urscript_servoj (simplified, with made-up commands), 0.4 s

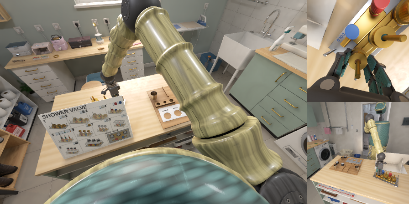R joints 117 -12 23 83 -25 -37 115, 783 93 927, 0 0 -100, 96 27 0, 47. Torso joints 771. Base. Head -16 50. Camera 125 -21 1614, 61 -17 -77, -27 -96 0
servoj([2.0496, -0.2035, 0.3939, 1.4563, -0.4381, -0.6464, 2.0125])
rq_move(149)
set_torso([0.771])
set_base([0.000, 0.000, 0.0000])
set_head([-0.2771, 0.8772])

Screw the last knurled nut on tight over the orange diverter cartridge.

servoj([2.0839, -0.2895, 0.2929, 1.4529, -0.2105, -0.6210, 2.4677])
rq_move(167)
set_base([0.000, 0.000, 0.0004])
